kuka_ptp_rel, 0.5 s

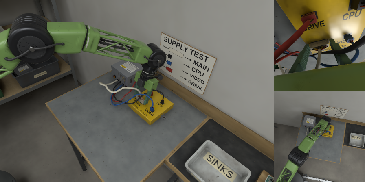R joints -3 63 52 -6 80 -20, 1071 27 46, -25 -11 -96, 42 -91 0, 62. Torso joints 646. Base. Camera 851 -579 727, 22 68 -69, 96 -29 2

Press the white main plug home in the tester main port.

PTP_REL {A1 0.19, A2 -1.86, A3 1.25, A4 1.11, A5 -2.36, A6 -0.54}
